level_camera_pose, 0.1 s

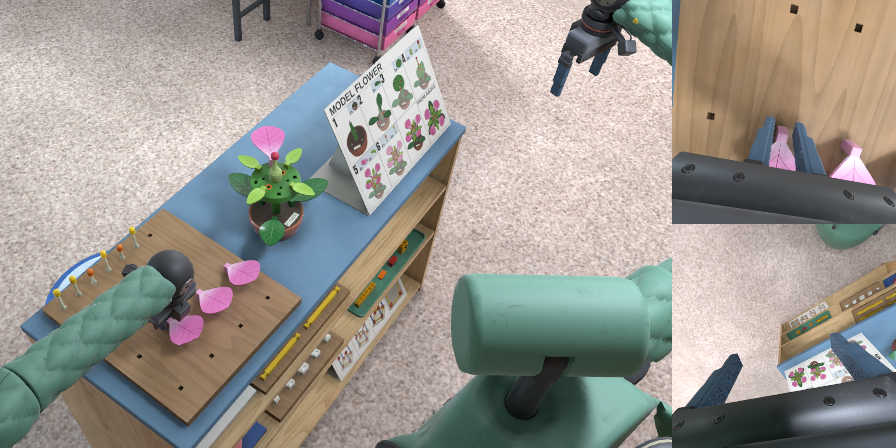R 536 864 1117, 0 100 0, -80 0 -60, 110. L -286 1251 760, -17 98 13, 58 0 81, 24. Camera 1293, 4 77 64, 100 -5 0
R634716529500600500420500440110 L428813440483598513558500581024

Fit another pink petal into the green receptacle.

hold
